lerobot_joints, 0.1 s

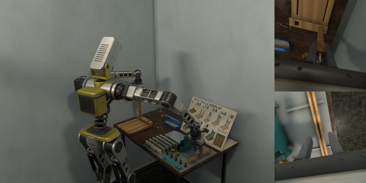R joints 53 98 -106 81 112 -28 -7, 221 -641 66, 18 -8 -98, -39 -92 0, 41. L joints 88 8 -90 60 -92 89 -151, 539 27 249, 0 0 -100, 39 92 0, 17. Torso joints 455. Base. Camera -1162 -1115 1018, 78 53 -33, 55 -84 -6
{"right_j1.pos": 52.5, "right_j2.pos": 98.4, "right_j3.pos": -106.4, "right_j4.pos": 80.6, "right_j5.pos": 112.3, "right_j6.pos": -27.5, "right_j7.pos": -7.1, "right_grip.pos": 37, "left_j1.pos": 87.5, "left_j2.pos": 7.6, "left_j3.pos": -90.1, "left_j4.pos": 59.8, "left_j5.pos": -91.8, "left_j6.pos": 88.6, "left_j7.pos": -150.7, "left_grip.pos": 16, "t1.pos": 455.4, "forward.pos": 0.0, "left.pos": 0.0, "turn_left.pos": 0.0}

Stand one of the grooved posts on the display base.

{"right_j1.pos": 52.5, "right_j2.pos": 98.4, "right_j3.pos": -106.4, "right_j4.pos": 80.6, "right_j5.pos": 112.3, "right_j6.pos": -27.5, "right_j7.pos": -7.1, "right_grip.pos": 37, "left_j1.pos": 87.3, "left_j2.pos": 7.6, "left_j3.pos": -90.4, "left_j4.pos": 60.2, "left_j5.pos": -92.3, "left_j6.pos": 88.1, "left_j7.pos": -150.3, "left_grip.pos": 0, "t1.pos": 455.4, "forward.pos": -0.1, "left.pos": 0.0, "turn_left.pos": 0.0}
